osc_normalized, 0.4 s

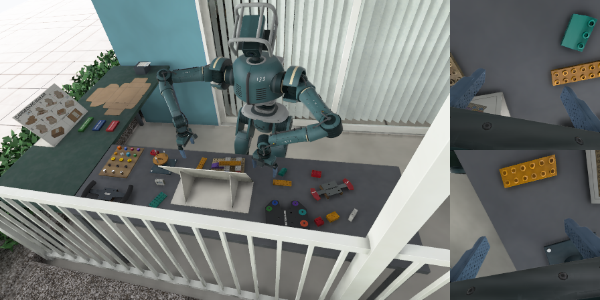R 406 -291 92, 0 0 -100, 99 15 0, 110. L 374 175 69, -1 -1 -100, 16 99 -1, 110. Base. Camera 1177 515 1129, -57 -41 -71, -46 88 -13

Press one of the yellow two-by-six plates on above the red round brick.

[0.000, 0.000, 0.000, 0.000, 0.000, 0.000, -0.99, -0.023, 0.410, -0.039, 0.003, -0.001, 0.440, -1.00, 0.000, 0.000, 0.000]
